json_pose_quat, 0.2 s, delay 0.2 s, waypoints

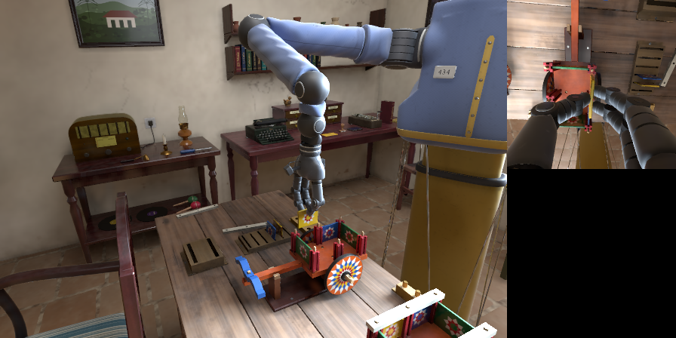R 661 -244 240, -1 -2 -100, -38 -93 2, 0, tips 0 -12 176, 15 11 178, -15 11 178. Base. Camera 1353 223 676, -66 -67 -34, -70 71 -4
{"arm": {"position": [0.661, -0.244, 0.240], "rotation": [0.010, 0.981, -0.192, -0.001], "gripper": 0.000, "thumb": [0.000, -0.012, 0.176], "index": [0.015, 0.011, 0.178], "middle": [-0.015, 0.011, 0.178]}, "base": [0.000, 0.000, 0.000]}

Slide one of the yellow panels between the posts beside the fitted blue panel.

{"arm": {"position": [0.662, -0.244, 0.232], "rotation": [-0.001, 0.981, -0.192, 0.002], "gripper": 0.001, "thumb": [0.000, -0.001, 0.172], "index": [0.015, 0.003, 0.175], "middle": [-0.015, 0.002, 0.174]}}
